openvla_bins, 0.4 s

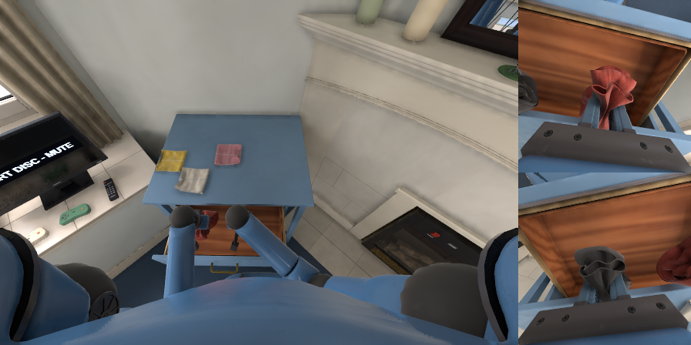R -69 222 805, 0 37 93, -100 0 0, 19. L -236 223 805, 0 37 93, -100 0 0, 20. Base. Head 0 56. Camera 987, 0 -56 -83

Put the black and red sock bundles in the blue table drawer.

128 137 137 128 128 128 50 128 136 137 128 128 128 48 128 128 128 128 128
